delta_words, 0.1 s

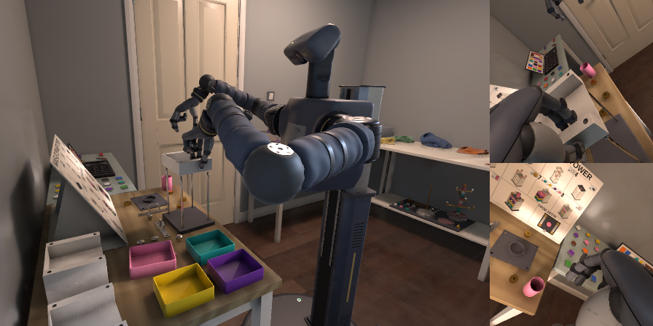R -253 169 1170, 0 100 0, -90 0 -45, 59, tips 15 10 124, 24 84 125, 6 84 125, -10 40 66, -21 39 60. L -131 218 798, -12 98 13, 59 18 -79, 13, tips 15 -34 124, 23 -62 125, 5 -61 125, -10 -43 56, -22 -42 50. Base. Camera 437, 1 26 97, 100 -3 0

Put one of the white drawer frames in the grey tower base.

R right 0 open 1t500500500i500500500m500500500r500500500l500500500 L right 1 down 8 near 1 tipaway 1 tipleft 1 close 13t501480493i499510497m500510495r500501500l500500500 B500500500
